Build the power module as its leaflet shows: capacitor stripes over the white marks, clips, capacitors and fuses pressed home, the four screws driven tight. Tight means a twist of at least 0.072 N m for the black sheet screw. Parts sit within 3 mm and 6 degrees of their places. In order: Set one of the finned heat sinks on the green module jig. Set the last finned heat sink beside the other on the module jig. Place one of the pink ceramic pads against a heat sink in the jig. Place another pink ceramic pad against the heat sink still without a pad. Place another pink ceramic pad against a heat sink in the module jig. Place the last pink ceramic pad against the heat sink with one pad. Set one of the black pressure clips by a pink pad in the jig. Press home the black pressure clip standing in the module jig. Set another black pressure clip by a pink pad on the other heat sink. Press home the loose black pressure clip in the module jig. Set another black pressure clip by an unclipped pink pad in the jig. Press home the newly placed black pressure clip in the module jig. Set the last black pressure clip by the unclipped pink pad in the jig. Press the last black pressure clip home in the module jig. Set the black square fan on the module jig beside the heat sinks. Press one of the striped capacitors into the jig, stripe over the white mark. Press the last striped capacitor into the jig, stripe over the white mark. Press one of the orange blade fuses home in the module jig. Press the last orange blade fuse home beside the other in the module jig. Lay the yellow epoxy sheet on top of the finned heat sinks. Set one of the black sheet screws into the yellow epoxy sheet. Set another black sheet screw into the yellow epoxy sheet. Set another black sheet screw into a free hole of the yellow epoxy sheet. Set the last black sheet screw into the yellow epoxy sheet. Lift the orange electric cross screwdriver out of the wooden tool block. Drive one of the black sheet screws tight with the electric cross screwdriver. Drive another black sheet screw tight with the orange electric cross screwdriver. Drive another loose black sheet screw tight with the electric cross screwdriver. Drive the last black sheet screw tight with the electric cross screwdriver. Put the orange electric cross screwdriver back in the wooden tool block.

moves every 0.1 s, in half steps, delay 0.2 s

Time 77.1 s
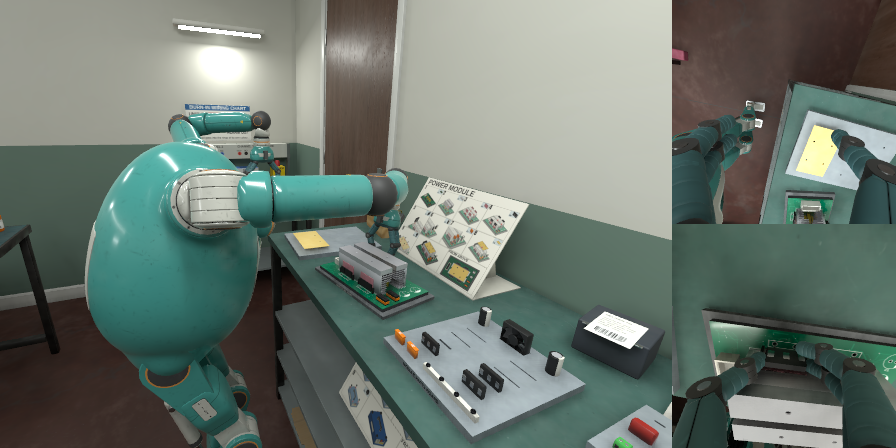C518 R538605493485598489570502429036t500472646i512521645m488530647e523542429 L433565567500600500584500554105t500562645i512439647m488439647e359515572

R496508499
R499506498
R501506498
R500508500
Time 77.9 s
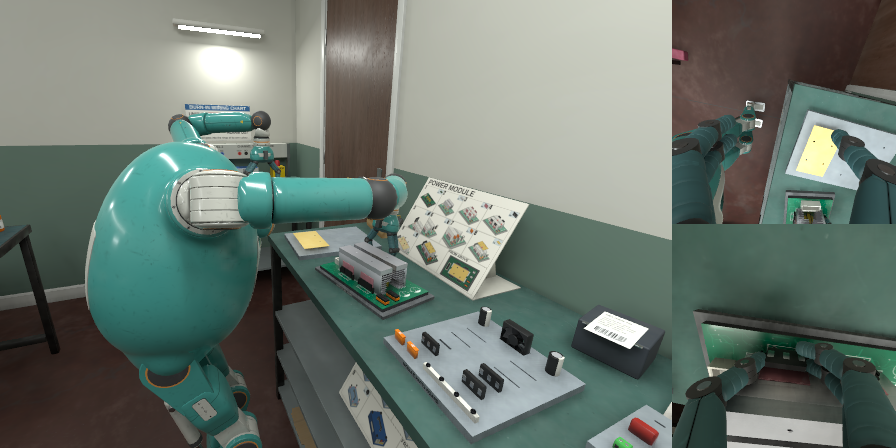C518 R538608493485598489571502429036t500472646i512521645m488530647e523544429 L433565567500600500584500554105t500562645i512439647m488439647e359515572

Rm500493499
Rt500502500i500501500m500497500
Rt500501500i500498499m500501500
Rt500499500i500500499m500502500
Rt500498500i500502500m500503500
Rt500496500i500504500m500504500
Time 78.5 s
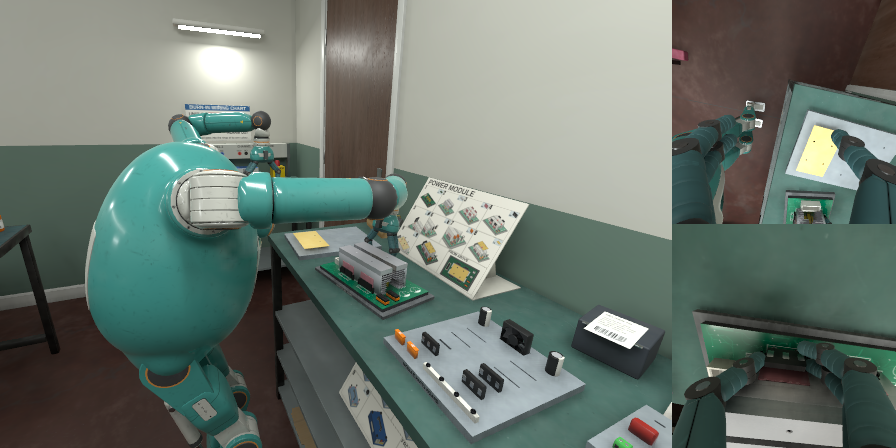C518 R538608493486598489571502429039t500471646i512522646m488531647e523544429 L433566567500600500584500554105t500562645i512439647m488439647e359515572

Rt500493500i500510501m500506500
Rt500493500i500510501m500503500
Rt500496500
Ri500505501m500499500
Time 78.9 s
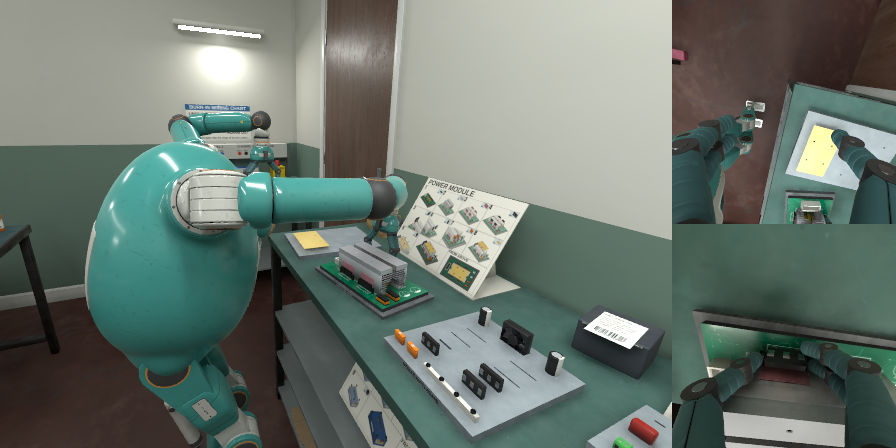C518 R538608493486598489571502429049t500466646i512528646m488535647e523544429 L433565566500600500584500554105t500562645i512439647m488439647e359515572

hold
R500492500
R500478500i500501500
R503470497
R505474491498500499500
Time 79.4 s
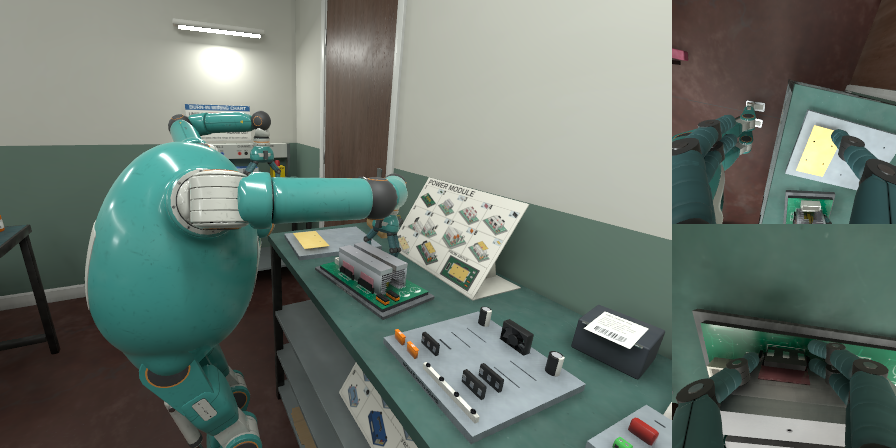C518 R538608493486598489571502429054t500464646i512534647m488535647e523544429 L433566566500600500584500554105t500562645i512439647m488439647e359515572

R510484486496500499500
R515494477494500498500
R519498472495500496500
R521500471495500496500
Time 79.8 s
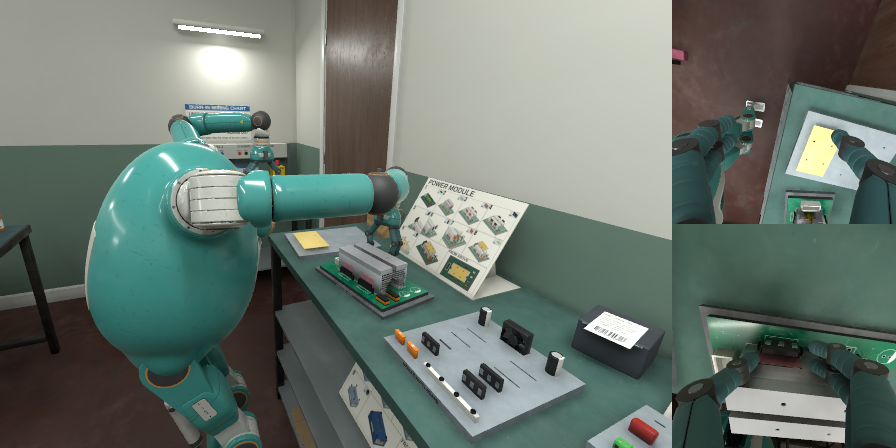C518 R539603492486598488571501429055t500464646i512535647m488535647e524540428 L433565566500600500584500554105t500562645i512439647m488439647e359515572

R518504474495500496500
R512512481
R508516488498500499500
R504516495
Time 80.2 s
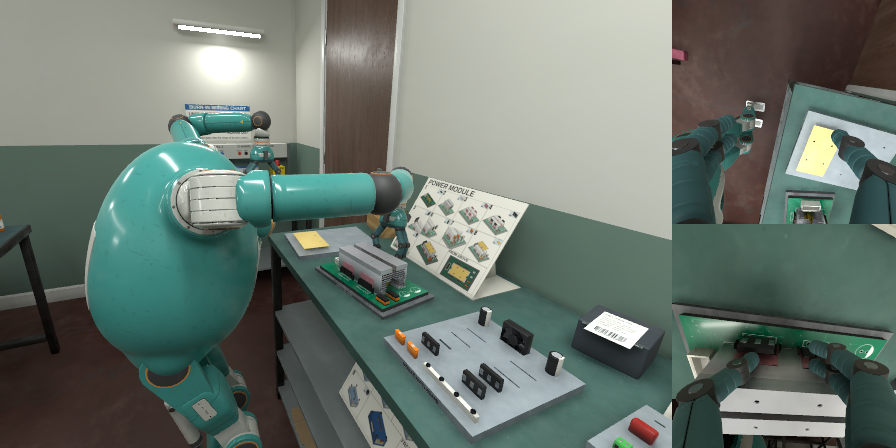C518 R543603485489598484570496429055t500464646i512535647m488535647e525540424 L433565566500600500584500554105t500562645i512439647m488439647e359515572

R502516499
R500524500t500501500
R501526498
R502524499
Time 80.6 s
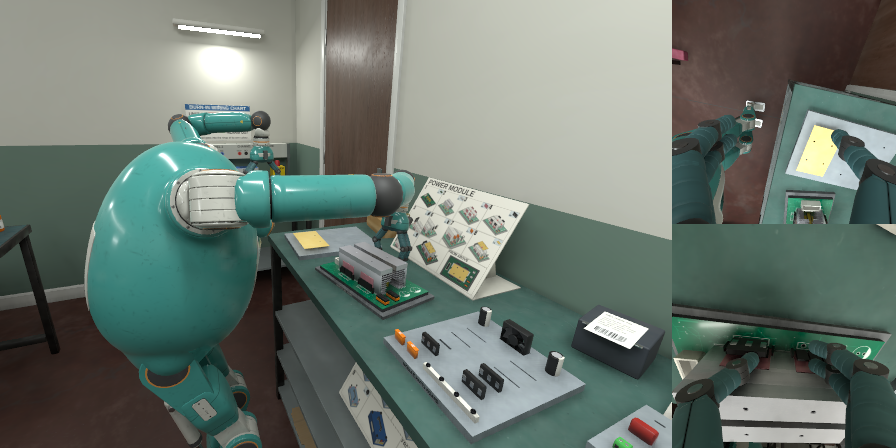C518 R544604484489598484571497429055t500464645i512535647m488535647e525541423 L433565566500600500584500554105t500562645i512439647m488439647e359515572

hold
Rt500499502
R503512497
R503498497t500498502
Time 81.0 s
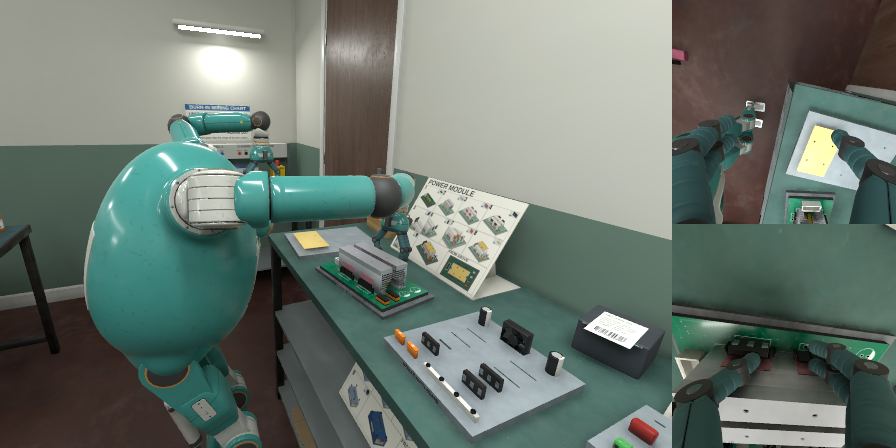C518 R544605484487598485571498430053t500465644i512535647m488535647e525541423 L433566566500600500584500554105t500562645i512439647m488439647e359515572

R502492499
hold
R500494500
hold
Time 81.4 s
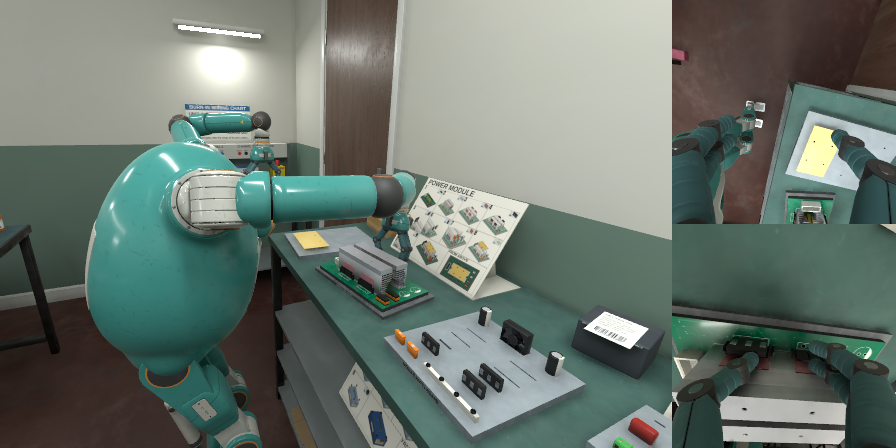C518 R545604484488598484571497429055t500463646i512535647m488535647e525541423 L433566567500600500584500554105t500562645i512439647m488439647e359515572

R500500500t500501499
R499498502
R501494502
R502482501
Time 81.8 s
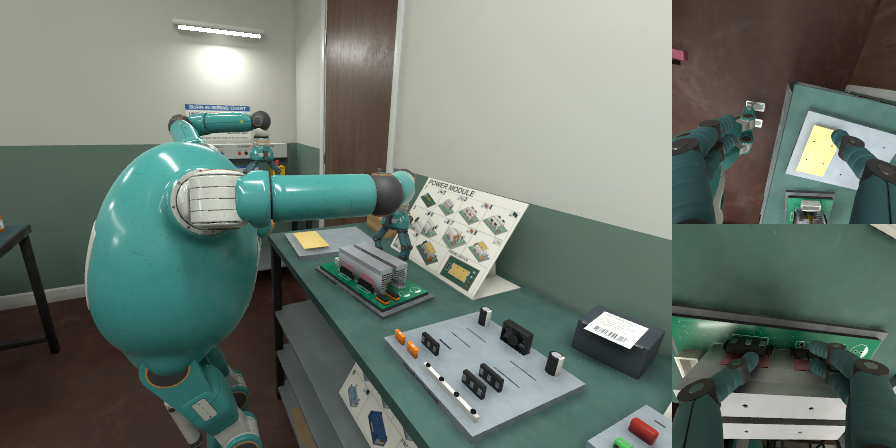C518 R545603483489598483570496429055t500463646i512535647m488535647e525540423 L433565566500600500584500554105t500562645i512439647m488439647e359515572

R500466500
R501450498
R500440494
R501446477501502498500e506462475
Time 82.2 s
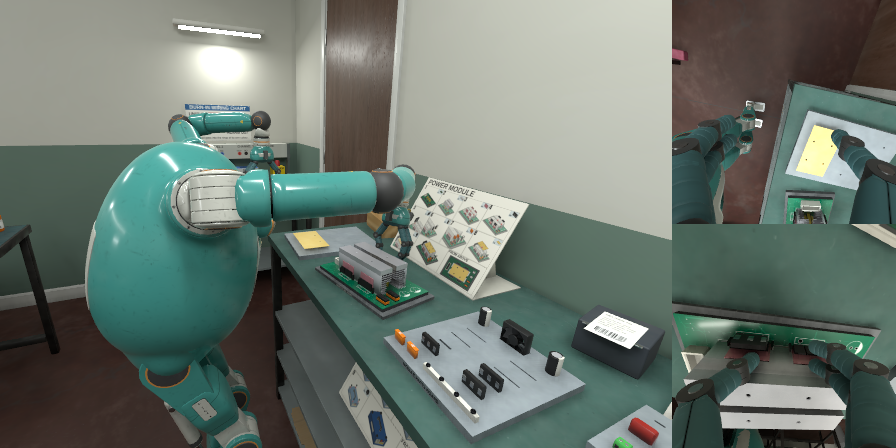C518 R545599484489598483570496429054t500464645i512535647m488535647e525538423 L433565567500600500584500554105t500562645i512439647m488439647e359515572

R503464457501506496500e511470449
R505482435504510495500
R507500416506516494500
R508510398509520492500
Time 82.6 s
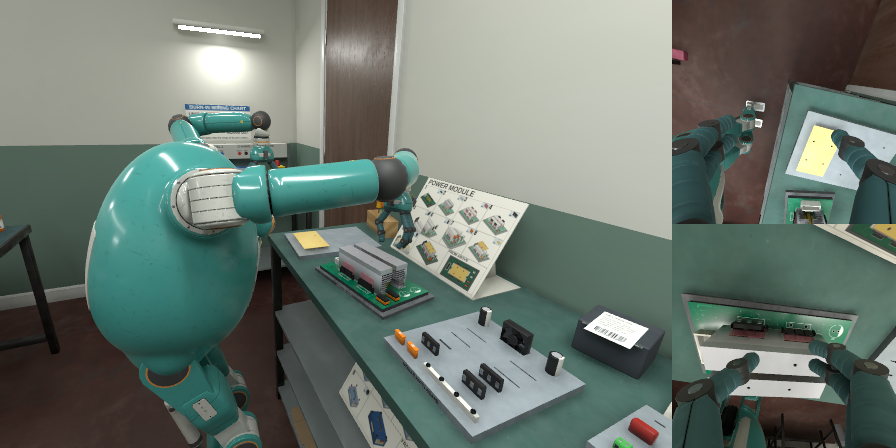C518 R545588479491598484569495428054t500464645i512535647m488535647e526530417 L433565567500600500584500554105t500562645i512439647m488439647e359515572

R508514385509520490500
R507514381509522490500
R507516379509524490500
R507516379508524488500
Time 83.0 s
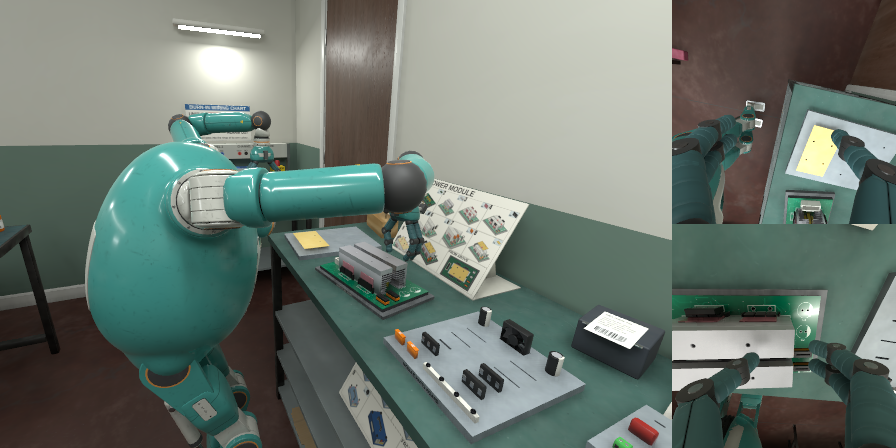C518 R547589457496600491558495419054t500464645i512535647m488535647e528530390 L433565567500600500584500554105t500562645i512439647m488439647e359515572

R507514379508522488500
R507514381509522490500
R507516379509522490500
R507514387507520490500
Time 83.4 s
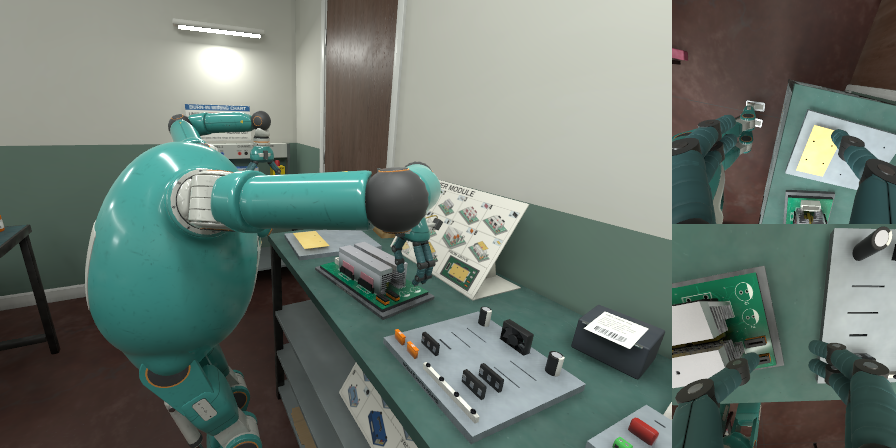C518 R549592430504600498543497410054t500464645i512535647m488535647e519528362 L433565566500600500584500554105t500562645i512439647m488439647e359515572

R505512399507520490500
R504512418507516492500
R505512437506512495500
R503520457503508497500
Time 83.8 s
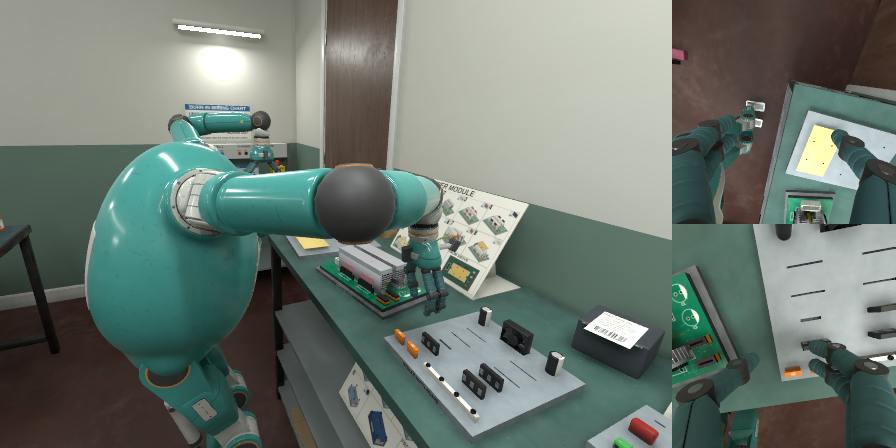C518 R550595406512599504527500404054t500464645i512535647m488535647e503524341 L433565566500600500584500554105t500562645i512439647m488439647e359515572

R503530476
R501528490
R501514496
hold
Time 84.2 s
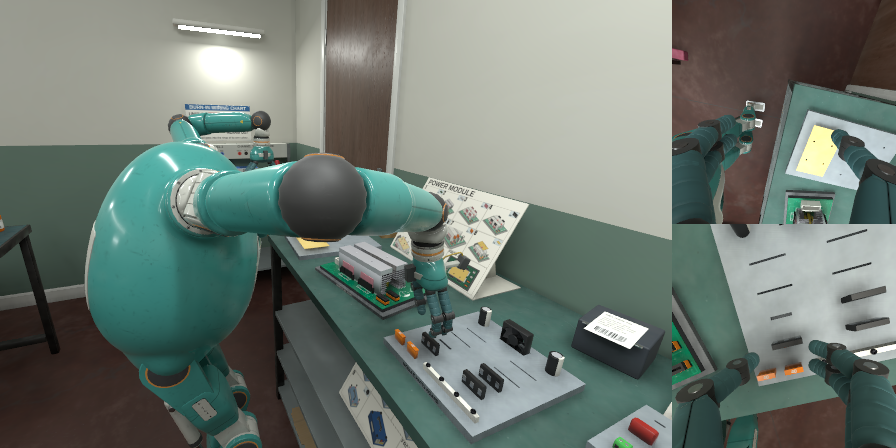C518 R551600395516599506521502402054t500464645i512535647m488535647e496522336 L433565566500600500584500554105t500562645i512439647m488439647e359515572

hold
hold
R500516500
R499530502
R498534499
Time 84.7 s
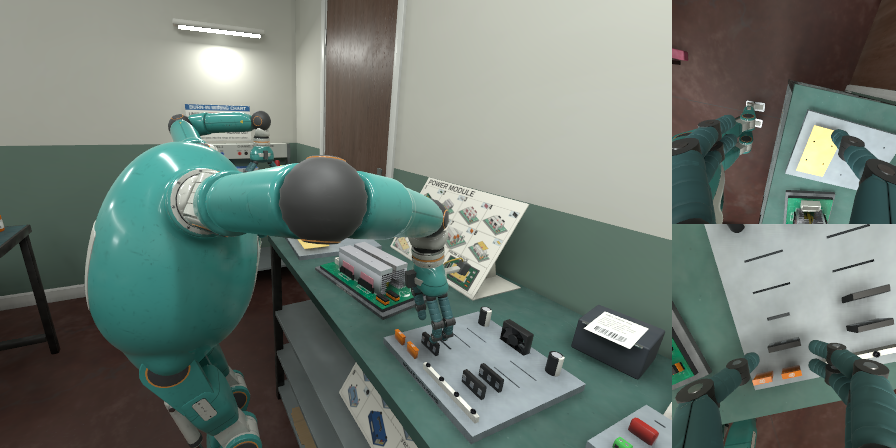C518 R551601395516599506521502402054t500464645i512535647m488535647e496522336 L433565566500600500584500554105t500562645i512439647m488439647e359515572

R500530500
R500524500
R500518500
hold
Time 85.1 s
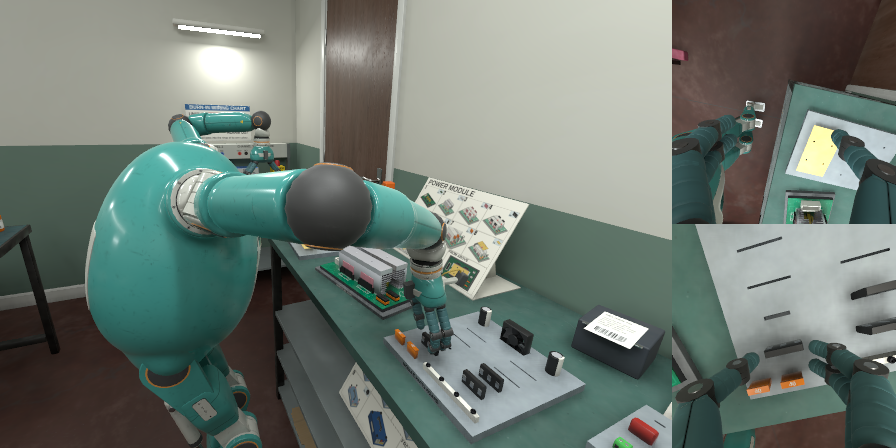C518 R551608395516599506522502402054t500464645i512535647m488535647e498524336 L433565566500600500584500554105t500562645i512439647m488439647e359515572

R500502500
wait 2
Rt500505500i500495499m500494499
hold
Rt500505500i500495500
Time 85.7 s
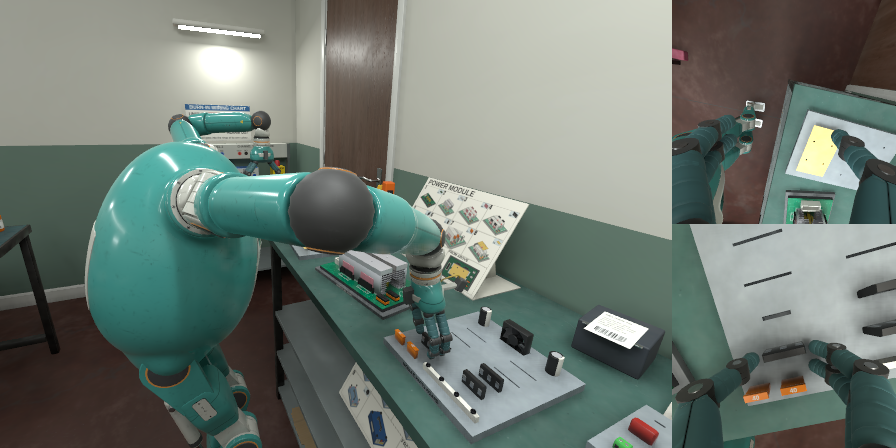C518 R551610395516599506522502402054t500464645i512535647m488535647e498525337 L433565566500600500584500554105t500562645i512439647m488439647e359515572

Rt500505500i500496500m500495500
Rt500505500i500496500m500496500
Rt500501500i500499500m500499500
Rt500507498i500494499m500496499
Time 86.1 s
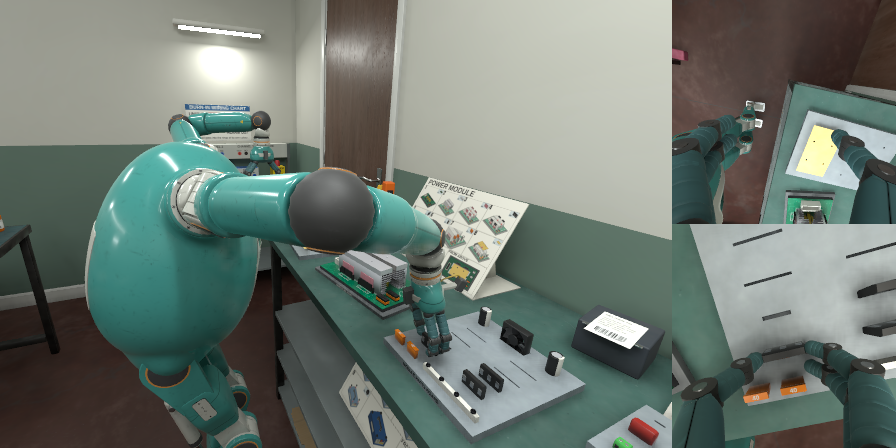C518 R551610395516599506522502402044t500469645i512530646m488529646e498525337 L433565566500600500584500554105t500562645i512439647m488439647e359515572

Rt500515495i500487497m500490497
Rt500521493i500482495m500485496
Rt500518494m500488497
R500490500t500518495i500479495
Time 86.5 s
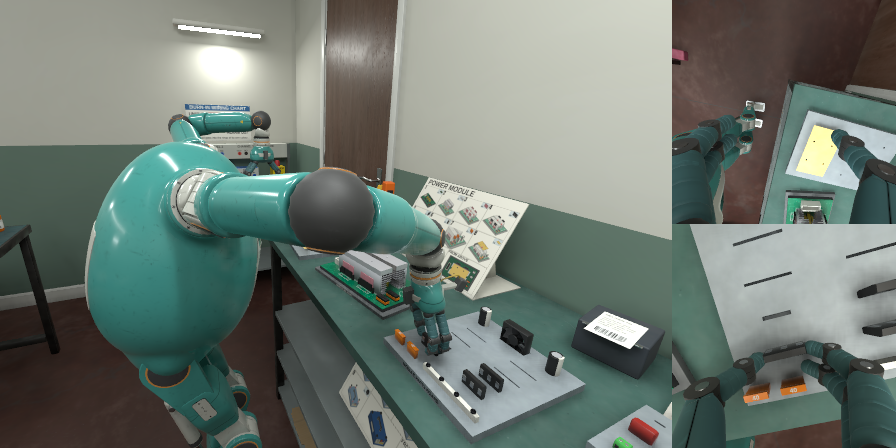C518 R551610395516599506522502402038t500473645i512530647m488524645e498525337 L433565566500600500584500554105t500562645i512439647m488439647e359515572

R498470499t500515496i500482496m500498500
R493458508t500511497i500484497m500502501
R487458523t500507498i500485497m500505502
R477468543500498500500t500504499i500487497m500507502e508490509 Le500502500
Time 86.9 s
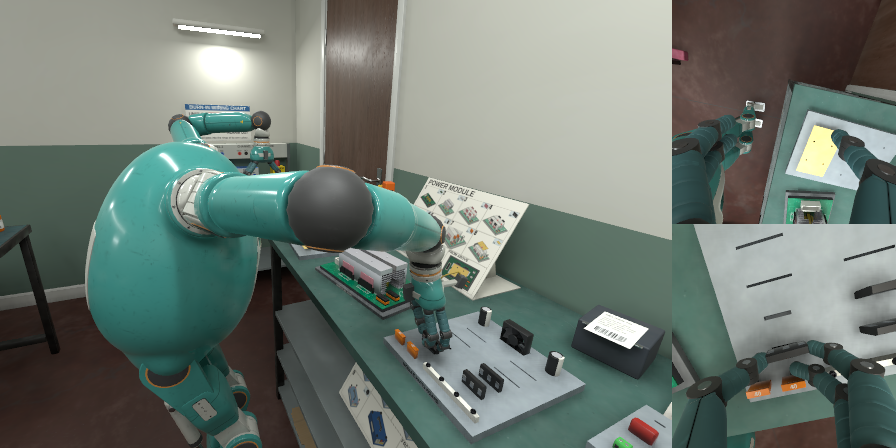C518 R551607395516599505521502402030t500476644i512532647m488513643e498524336 L433566567500600500584500554105t500562645i512439647m488439647e359515572

R466478563500496500500t500502500i500489498m500507502
R457482581500494500500t500502500i500490498
R448480595500492500500i500490498
R441480603500492500500t500505499i500489498
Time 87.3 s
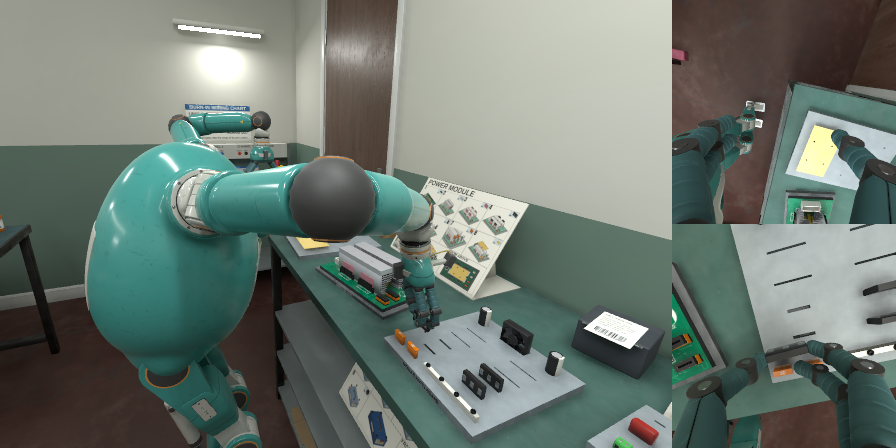C518 R546600404516599506523502403034t500474645i512531647m488519645e500523338 L433566566500600500584500554105t500562645i512439647m488439647e359515572

R441480605502492501500t500506498i500489498m500499500e558512564
R441480605500492500500t500507498e562510579
R440480607500492500500e562512592
R440480607499494502500e559510603
